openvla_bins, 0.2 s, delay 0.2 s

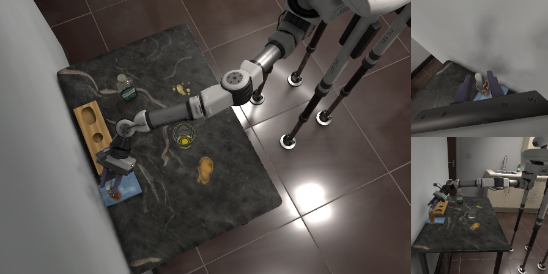R -319 164 1220, -33 89 30, -91 -39 14, 34. Base. Camera 2102, 2 -34 -94

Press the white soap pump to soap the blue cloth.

128 125 119 128 128 128 79 128 128 128
